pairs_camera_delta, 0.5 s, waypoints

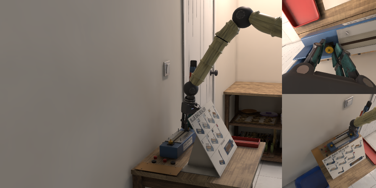R 278 188 2061, -4 95 31, -86 13 -50, 31. Base. Camera 691, -3 -98 -19

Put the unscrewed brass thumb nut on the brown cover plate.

position x=-2 y=+0 z=+1 rotation rx=+1.3 ry=+43.4 rz=+8.5 | base forward=+0 left=+0 turn_left=+0.0
